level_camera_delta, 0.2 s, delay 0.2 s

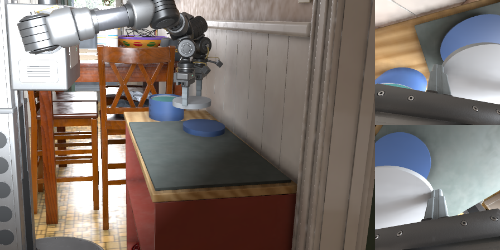R -2 311 1660, -1 100 0, -25 0 -97, 0. L 56 311 1876, 0 100 1, -24 1 -97, 0. Base. Camera 451, 1 23 97, 100 -2 0

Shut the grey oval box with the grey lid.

R500499505501500500501 L497500499498500500500 B500500620
